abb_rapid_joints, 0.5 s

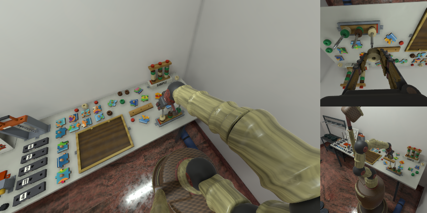R joints -12 -38 44 115 4 34 -9, 436 101 246, 40 13 -91, -32 95 0, 42. Torso joints 86. Base. Head -9 56. Camera 42 180 826, 55 -9 -83, -16 -99 0
MoveAbsJ [-12.2,-38.4,43.7,115.2,4.4,34.5,-9.2], vmax, fine, tool0;
g_MoveTo 41.8;
Set_torso [86.0];
Set_base [0.0,0.0,0.0];
Set_head [-9.1,56.0];

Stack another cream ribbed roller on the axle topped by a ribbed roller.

MoveAbsJ [-11.3,-38.9,43.7,115.7,4.5,34.7,-10.2], vmax, fine, tool0;
g_MoveTo 32.2;
Set_base [0.0,0.1,0.0];
